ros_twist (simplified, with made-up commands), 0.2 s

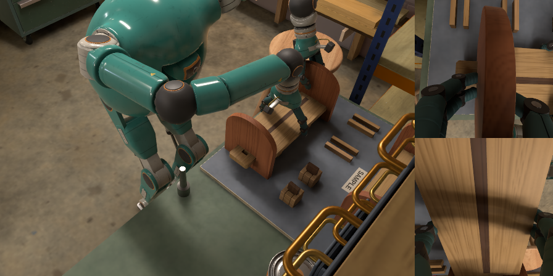R 482 94 926, -1 19 -98, -100 -3 0, 122, tips 0 -70 146, 12 69 147, -12 69 147. L 467 227 974, 40 -6 -92, 2 -100 7, 11, tips 0 14 145, 12 -14 146, -12 -14 146. Base. Camera 881 -626 1767, -45 46 -76, 70 71 2

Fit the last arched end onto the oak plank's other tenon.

right_twist: {linear: {x: 0.000, y: 0.000, z: 0.000}, angular: {x: 0.00, y: 0.00, z: 0.00}}
right_gripper: {position: 0.107}
right_thumb: {thumb_x: 0.000, thumb_y: 0.000, thumb_z: 0.000}
right_index: {index_x: 0.000, index_y: 0.000, index_z: 0.000}
right_middle: {middle_x: 0.000, middle_y: 0.000, middle_z: 0.000}
left_twist: {linear: {x: -0.002, y: 0.001, z: -0.003}, angular: {x: 0.00, y: 0.00, z: 0.00}}
left_gripper: {position: 0.000}
left_thumb: {thumb_x: 0.000, thumb_y: 0.000, thumb_z: 0.000}
left_index: {index_x: 0.000, index_y: 0.000, index_z: 0.000}
left_middle: {middle_x: 0.000, middle_y: 0.000, middle_z: 0.000}
cmd_vel: {linear: {x: 0.000, y: 0.000}, angular: {z: 0.00}}
